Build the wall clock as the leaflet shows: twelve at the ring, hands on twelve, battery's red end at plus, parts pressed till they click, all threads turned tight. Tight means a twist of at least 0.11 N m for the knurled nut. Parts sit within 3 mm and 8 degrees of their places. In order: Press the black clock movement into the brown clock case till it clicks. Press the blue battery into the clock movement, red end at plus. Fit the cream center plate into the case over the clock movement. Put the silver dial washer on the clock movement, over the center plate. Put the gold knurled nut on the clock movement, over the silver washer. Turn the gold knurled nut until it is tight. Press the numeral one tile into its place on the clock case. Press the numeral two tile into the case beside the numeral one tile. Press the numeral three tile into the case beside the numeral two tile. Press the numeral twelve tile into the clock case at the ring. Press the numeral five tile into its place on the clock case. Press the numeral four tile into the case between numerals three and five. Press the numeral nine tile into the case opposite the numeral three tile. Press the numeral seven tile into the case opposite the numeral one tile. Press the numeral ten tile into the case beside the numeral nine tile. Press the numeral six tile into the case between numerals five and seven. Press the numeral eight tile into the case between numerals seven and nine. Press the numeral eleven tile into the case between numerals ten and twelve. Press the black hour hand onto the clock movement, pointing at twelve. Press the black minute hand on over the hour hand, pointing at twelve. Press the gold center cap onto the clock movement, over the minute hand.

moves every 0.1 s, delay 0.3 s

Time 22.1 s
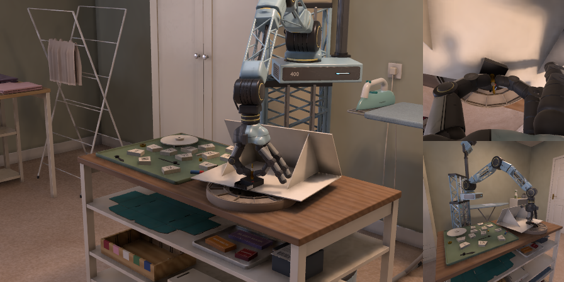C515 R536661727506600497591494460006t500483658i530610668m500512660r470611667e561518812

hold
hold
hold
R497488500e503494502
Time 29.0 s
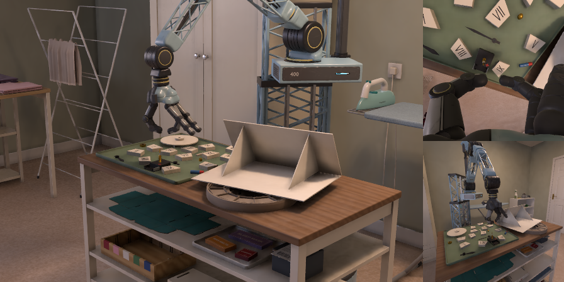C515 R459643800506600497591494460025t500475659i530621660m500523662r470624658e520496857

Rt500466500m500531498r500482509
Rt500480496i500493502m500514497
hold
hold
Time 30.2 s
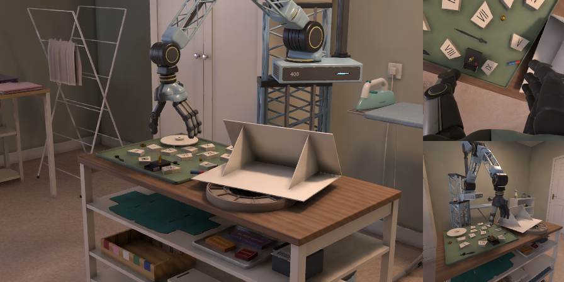C515 R471638790512599509590493457136t500418676i530579678m500578679r470579678e529498845

R537497475517503492500t500506499i500489500m500489500r500489500
R538499475517503492500t500507499i500489500m500489500r500488500
R539502475517503492500t500508499i500489500m500489500r500488500
R540505476517503492500t500509500i500489500m500489500r500488500
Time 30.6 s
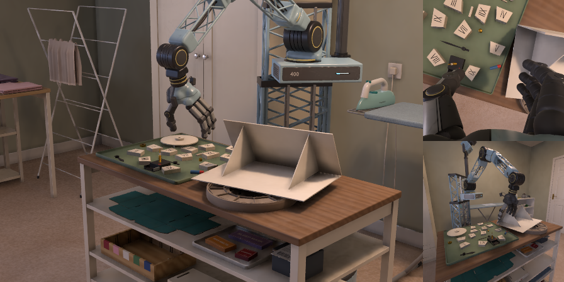C515 R487634780523592532587495451115t500426677i530566678m500565678r470566678e535510830

R541509477515503492500t500510500i500488500m500489500r500489500
R541511479513503493500t500511500i500488500m500488500r500488500
R534511484508502496500t500511500i500488500m500488500r500488500
R526510489t500511500i500488500m500489500r500489500
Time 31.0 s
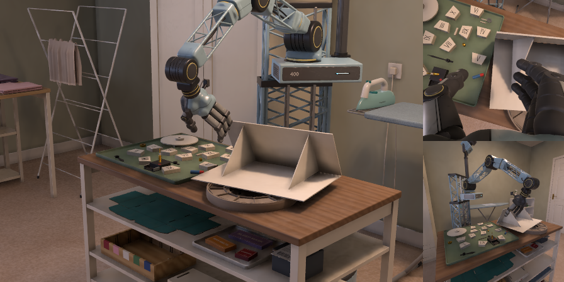C515 R504634769534579551584498446094t500435676i530553678m500552678r470552678e539529818

R515506494501500499500t500510500i500495500m500495500r500495500
R508503497t500510500i500495500m500496500r500496500
Rt500511500
R501500500t500512500
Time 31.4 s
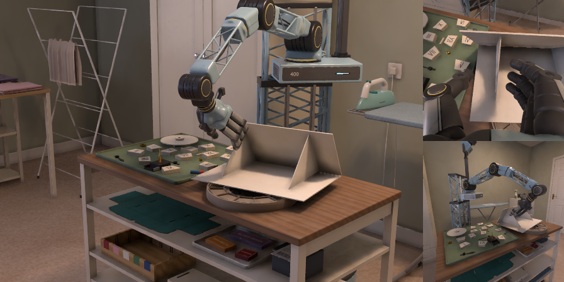C515 R517638763539572557583499445069t500447676i530539678m500539678r470539678e542538813

Rt500507499i500495499m500494499r500494499
Rt500501500i500499500m500499500r500499500
Rt500501500
Rt500502500m500502500
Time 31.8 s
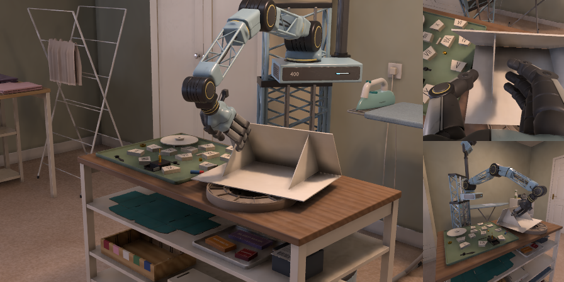C515 R519639762539572558583499445055t500458676i530536678m500536679r470536678e543538813

R500500501t500502500i500498500m500498500r500498500
R503505505t500505500i500496500m500496500r500496500
R506510509t500505500i500494500m500495500r500495500
R508515513t500505500i500495500m500495500r500495500
R510518515t500506500i500495500m500495500r500495500
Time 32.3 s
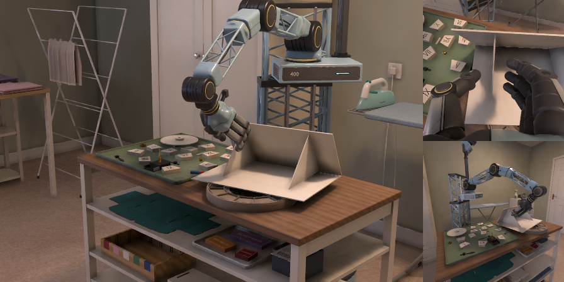C515 R519639763539572558583499445050t500461676i530534678m500534678r470534678e543538813

R510518515t500505500i500495500m500495500r500495500
R509515513t500506500i500495500m500495500r500495500
R506511510t500505500i500495500m500495500r500495500
R505508507t500505500i500495500m500495500r500495500
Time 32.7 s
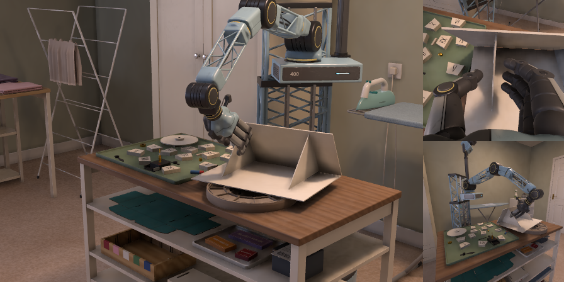C515 R523646768539572558583499445039t500467676i530528678m500528678r470528678e543534814

R503505505t500505500i500495500m500495500r500495500
R502503503t500505500
Rt500505500
Rt500503499i500498499m500498499r500498499
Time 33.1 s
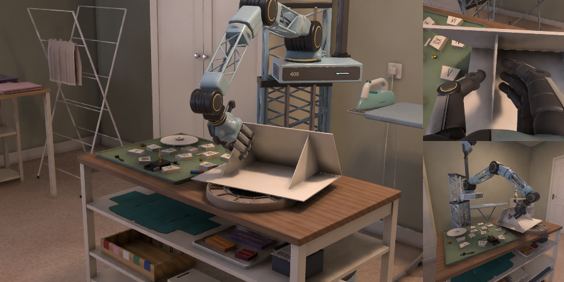C515 R525651772539572558583499445027t500472676i530522678m500523678r470523678e544533814

R500500500t500509497i500494498m500494498r500494498
Rt500502500i500497500m500497500r500497500
Rt500503501i500496501m500496501r500497501
Rt500502501i500497501m500497501r500498501
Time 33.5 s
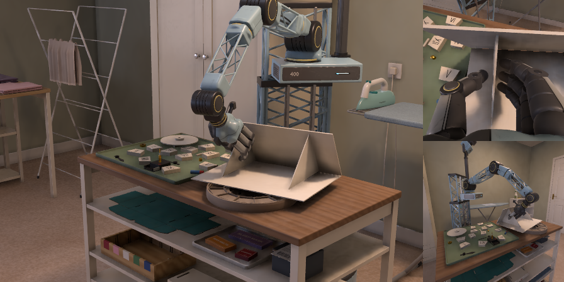C515 R526651773539572558583499445019t500477675i530519678m500520678r470520678e544533814

Rt500503501i500496500m500496500r500496500
Rt500504500i500494500m500495500r500495500
Rt500504500i500495500m500495500r500495500
Rt500505500i500495500m500495500r500495500
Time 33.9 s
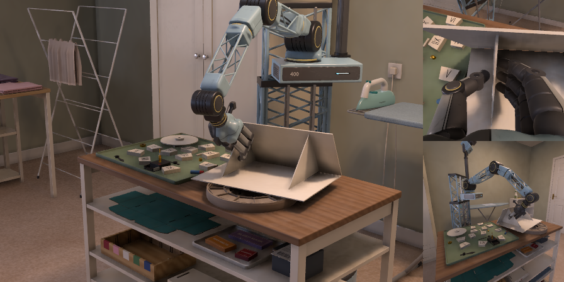C515 R525651773539572558583499445011t500481676i530514678m500515678r470516678e544533814

Ri500500499m500495500r500495500
Rt500504500r500496500
Rt500505498i500496499m500497499r500497499
Rt500515493i500490497m500491496r500492496
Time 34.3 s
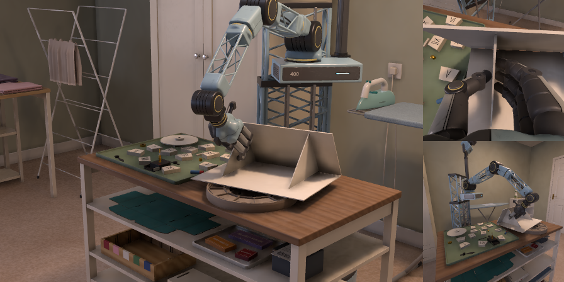C515 R526651773539572558583499445002t500485676i530510678m500510678r470510678e544533814

Rt500525486i500485494m500486493r500487493
Rt500526485i500486493m500485492r500486493
Rt500526486i500486494m500485493r500486494
Rr500486494
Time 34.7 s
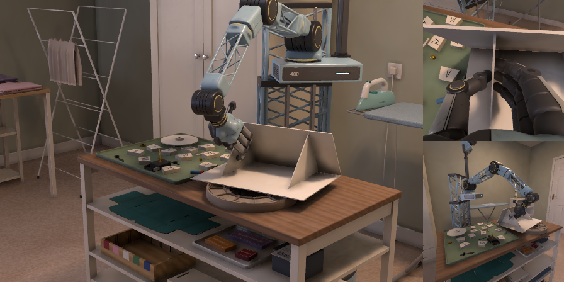C515 R526651773539572558583499445000t500487675i530508678m500508678r470508678e544533814

hold
Ri500486494
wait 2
R500498500
R501496500500500501500
R501495500
R501494500499500501500
